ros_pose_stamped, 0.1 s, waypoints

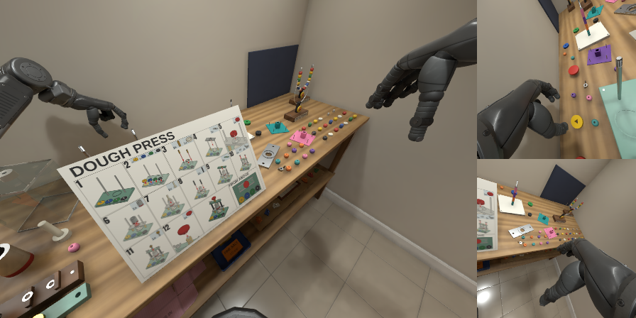R 443 -240 329, 0 0 -100, 100 0 0, 96, tips 15 -12 123, 21 106 124, 4 106 125, -13 107 122, -28 104 102. L 619 502 165, 0 -1 -100, -91 41 0, 54, tips 15 -13 124, 24 -81 125, 6 -82 125, -10 -40 66, -22 -39 60. Base. Head 5 33. Camera 157 9 463, 75 7 -66, 9 -100 -1
right_pose: {position: {x: 0.4432, y: -0.2395, z: 0.3288}, orientation: {x: -0.707, y: -0.707, z: 0.001, w: 0.001}}
right_gripper: {position: 0.0960}
right_thumb: {thumb_x: 0.0149, thumb_y: -0.0120, thumb_z: 0.1231}
right_index: {index_x: 0.0211, index_y: 0.1056, index_z: 0.1242}
right_middle: {middle_x: 0.0039, middle_y: 0.1063, middle_z: 0.1253}
right_ring: {ring_x: -0.0125, ring_y: 0.1067, ring_z: 0.1216}
right_little: {little_x: -0.0281, little_y: 0.1044, little_z: 0.1022}
left_pose: {position: {x: 0.6187, y: 0.5021, z: 0.1652}, orientation: {x: 0.543, y: -0.839, z: 0.002, w: 0.003}}
left_gripper: {position: 0.0538}
left_thumb: {thumb_x: 0.0148, thumb_y: -0.0126, thumb_z: 0.1244}
left_index: {index_x: 0.0236, index_y: -0.0811, index_z: 0.1254}
left_middle: {middle_x: 0.0061, middle_y: -0.0816, middle_z: 0.1249}
left_ring: {ring_x: -0.0099, ring_y: -0.0400, ring_z: 0.0662}
left_little: {little_x: -0.0216, little_y: -0.0393, little_z: 0.0598}
base: {forward: 0.0000, left: 0.0000, turn_left: 0.000}
head: {pan: 0.087, tilt: 0.575}

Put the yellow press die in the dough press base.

right_pose: {position: {x: 0.4431, y: -0.2396, z: 0.3291}, orientation: {x: -0.707, y: -0.707, z: 0.000, w: 0.001}}
left_pose: {position: {x: 0.6270, y: 0.5228, z: 0.0852}, orientation: {x: 0.546, y: -0.838, z: 0.003, w: 0.000}}
left_gripper: {position: 0.0543}
left_thumb: {thumb_x: 0.0146, thumb_y: -0.0118, thumb_z: 0.1242}
left_index: {index_x: 0.0236, index_y: -0.0813, index_z: 0.1254}
left_middle: {middle_x: 0.0060, middle_y: -0.0817, middle_z: 0.1249}
left_ring: {ring_x: -0.0097, ring_y: -0.0401, ring_z: 0.0666}
left_little: {little_x: -0.0205, little_y: -0.0388, little_z: 0.0598}
base: {forward: -0.0001, left: -0.0003, turn_left: 0.000}
head: {pan: 0.084, tilt: 0.577}
